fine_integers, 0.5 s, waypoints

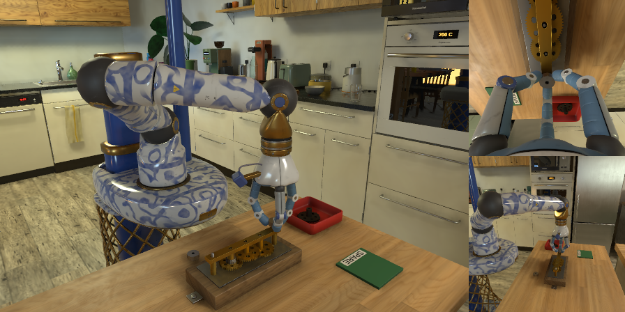R 502 10 937, 0 0 -100, -81 58 0, 20, tips 0 -17 146, 16 9 146, -15 10 146. Base. Camera 932 -462 1288, -72 62 -31, 65 76 -2
50169,1028,93717,14377,-27921,-36,2025,0,-1749,14634,1639,913,14622,-1519,987,14588,0,0,0

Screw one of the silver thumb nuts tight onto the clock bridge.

50185,1020,93770,-3529,-31174,45,542,0,-849,14236,556,310,14124,-629,298,14094,1,9,1
